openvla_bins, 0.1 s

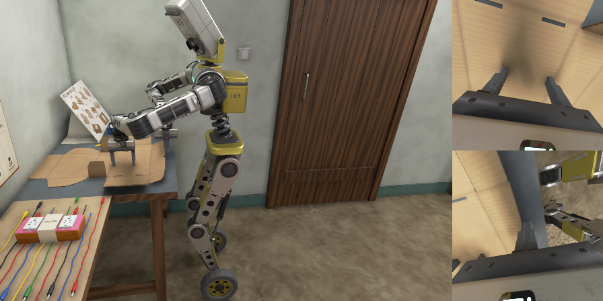R -297 -1 1457, -4 91 42, 98 -4 18, 0. L -479 60 1360, -5 91 41, -98 3 -19, 78. Base. Camera 657, 5 -91 -41

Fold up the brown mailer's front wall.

131 134 132 128 128 128 1 128 128 128 128 128 128 181 128 128 128
